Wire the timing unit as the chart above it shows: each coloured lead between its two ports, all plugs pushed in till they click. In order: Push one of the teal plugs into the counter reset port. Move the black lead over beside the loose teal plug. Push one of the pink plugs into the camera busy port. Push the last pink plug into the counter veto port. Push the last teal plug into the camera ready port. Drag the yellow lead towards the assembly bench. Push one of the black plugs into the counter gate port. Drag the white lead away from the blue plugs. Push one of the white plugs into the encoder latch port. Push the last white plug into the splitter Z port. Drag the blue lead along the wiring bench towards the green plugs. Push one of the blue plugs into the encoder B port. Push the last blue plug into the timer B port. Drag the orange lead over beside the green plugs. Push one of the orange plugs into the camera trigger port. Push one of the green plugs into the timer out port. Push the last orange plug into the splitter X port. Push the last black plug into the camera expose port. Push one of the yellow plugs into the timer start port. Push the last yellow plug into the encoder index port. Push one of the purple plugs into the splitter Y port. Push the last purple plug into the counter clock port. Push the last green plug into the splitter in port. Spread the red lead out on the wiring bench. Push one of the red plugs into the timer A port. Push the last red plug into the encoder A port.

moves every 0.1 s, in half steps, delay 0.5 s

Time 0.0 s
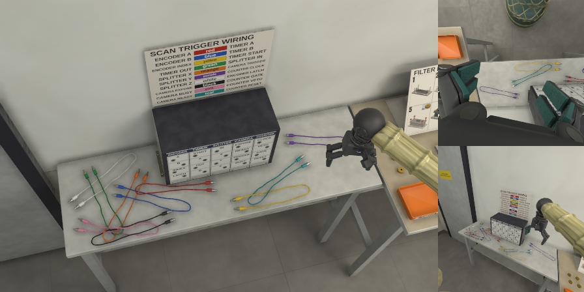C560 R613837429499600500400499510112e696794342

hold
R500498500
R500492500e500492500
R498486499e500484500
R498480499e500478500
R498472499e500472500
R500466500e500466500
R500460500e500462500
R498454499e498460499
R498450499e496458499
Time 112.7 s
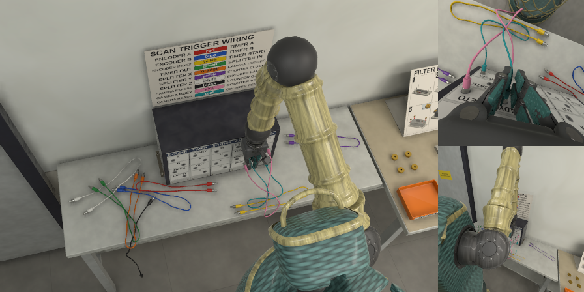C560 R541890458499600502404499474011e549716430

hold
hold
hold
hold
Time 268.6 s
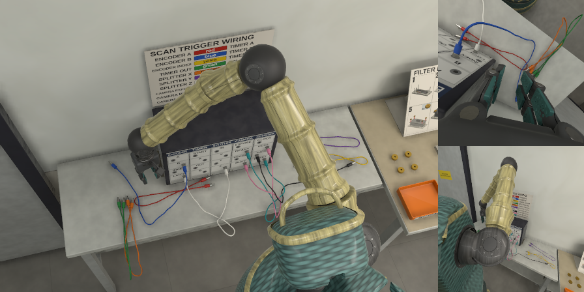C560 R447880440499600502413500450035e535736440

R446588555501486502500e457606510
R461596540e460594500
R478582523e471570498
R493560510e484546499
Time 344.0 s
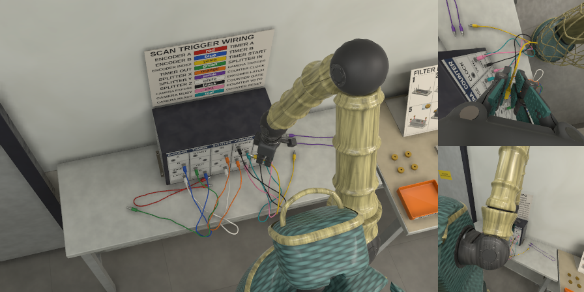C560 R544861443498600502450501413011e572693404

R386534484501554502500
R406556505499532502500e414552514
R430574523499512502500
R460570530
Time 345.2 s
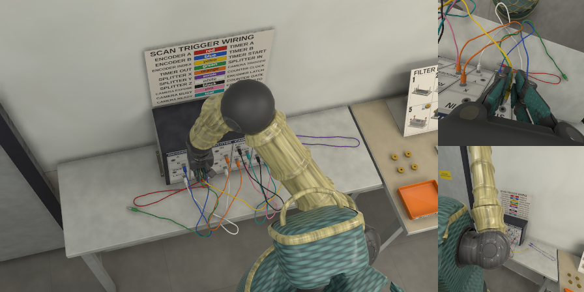C560 R495878440499600504403500477011e521712395

R497496510496496501500
R498498512496496501500
R496500511
R497500510
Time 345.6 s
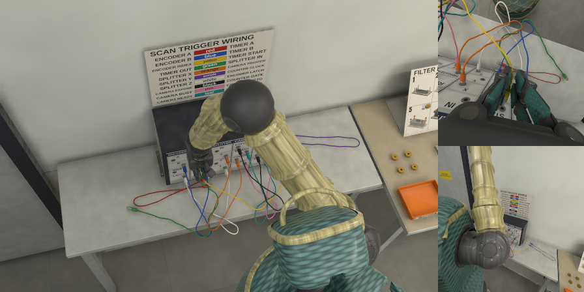C560 R495878440499600504403500477011e521712395

R497500510
R496500513
R495500517
R495500517
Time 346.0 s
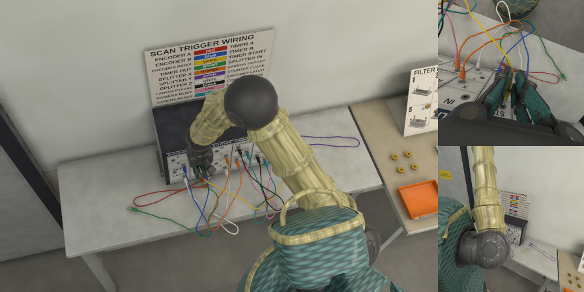C560 R494878442498600501403499474011e523712398

R494500519
hold
R496500511504500501500
R496500511
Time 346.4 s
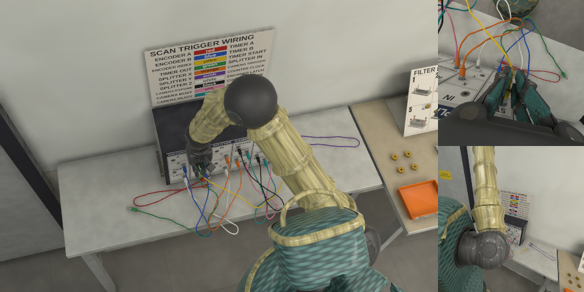C560 R494878445499600501403499474011e523713400

hold
hold
R498500508
R499500504504502501510
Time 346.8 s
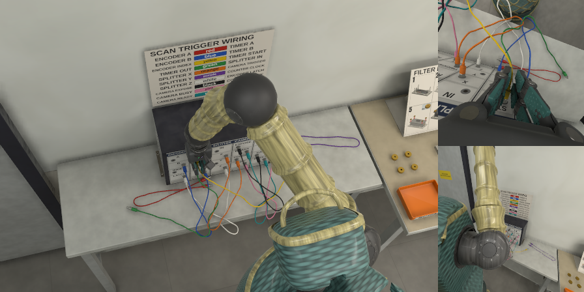C560 R494878446499600500403499474011e523713401

hold
hold
R499500498
R499498496
R502490494
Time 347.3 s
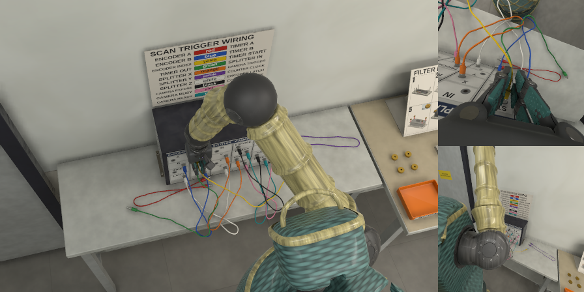C560 R494878446499600501403499474011e523713401

R503482489
R508470481
R516458474
R541446475
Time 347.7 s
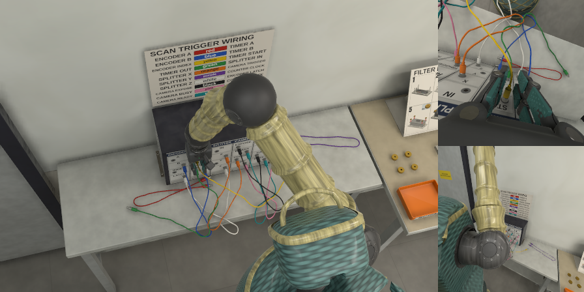C560 R493878446498600502403499475022e523713400

R573444480500504500513
R599460499500512500500
R614480518499520498500
R617496529499524498500
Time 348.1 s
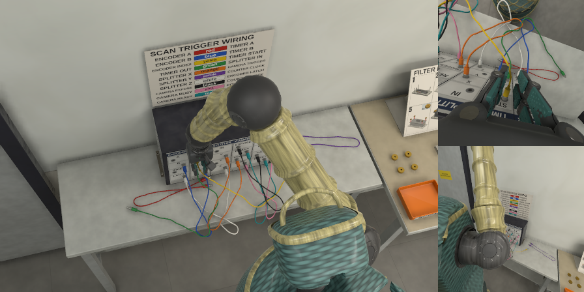C560 R495872442498600502403499475022e526708394

R615506533499524498500
R617512534499524498500
R617516536501524498500
R612526536501524498500
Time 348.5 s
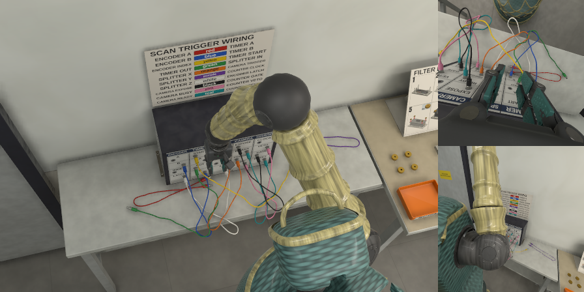C560 R516863442498600503401499483035e541698392

R610538538501524498500
R603552538501524498500
R597562538501522498500
R591572538501520498500
